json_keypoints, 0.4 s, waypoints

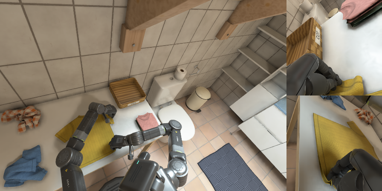R 361 -39 16, 2 3 -100, 57 82 3, 0, tips 13 54 119, 22 52 125, 2 57 125, -12 49 122, -28 52 110. L 590 -106 17, 0 -4 -100, -18 98 -4, 0, tips 14 -54 122, 23 -51 126, 4 -48 126, -13 -47 122, -28 -49 110. Base. Camera 108 147 994, 45 -46 -76, -48 -85 23
{"right": {"points": [357.8, -41.9, 136.3, 354.9, -47.1, 16.0, 366.3, -30.6, 16.7], "thumb": [12.6, 53.7, 118.5], "index": [22.0, 51.8, 124.7], "middle": [2.3, 57.2, 125.3], "ring": [-12.3, 49.5, 121.9], "little": [-27.9, 51.8, 109.5]}, "left": {"points": [589.7, -101.5, 136.7, 588.5, -95.9, 16.4, 592.0, -115.6, 17.1], "thumb": [14.4, -54.2, 122.0], "index": [22.5, -51.0, 125.9], "middle": [4.3, -47.9, 125.6], "ring": [-12.6, -46.8, 121.8], "little": [-27.7, -49.3, 109.5]}, "base": [0.0, 0.0, 0.000]}

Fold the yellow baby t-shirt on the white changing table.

{"right": {"points": [357.2, -40.6, 138.1, 354.4, -45.7, 17.9, 365.8, -29.3, 18.6], "thumb": [19.7, 75.2, 104.7], "index": [19.7, 34.6, 116.0], "middle": [4.7, 44.9, 119.8], "ring": [-12.3, 49.8, 121.9]}, "left": {"points": [589.7, -100.0, 139.0, 588.6, -94.5, 18.7, 592.1, -114.1, 19.4], "thumb": [20.1, -86.5, 101.7], "index": [18.2, -26.2, 113.7], "middle": [5.0, -35.8, 118.5], "ring": [-12.6, -47.1, 121.8], "little": [-27.6, -49.2, 109.5]}}
